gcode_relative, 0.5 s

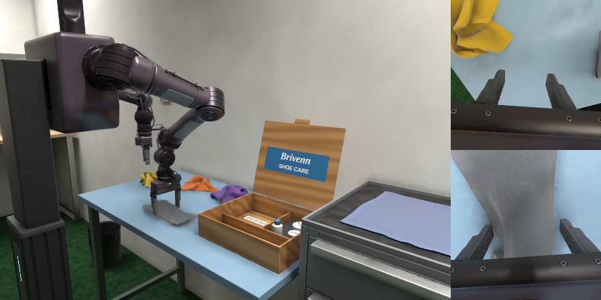R 341 -34 28, 0 -1 -100, -100 0 0, 98. L 442 255 157, 1 0 -100, -42 -91 0, 60. Base. Camera -363 -1035 523, 71 68 -21, 69 -72 0

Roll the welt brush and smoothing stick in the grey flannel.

T1 G91 G1 X0.8 Y-0.1 Z-14.2 A-0.1 B-0.2 C0.0 S67.5
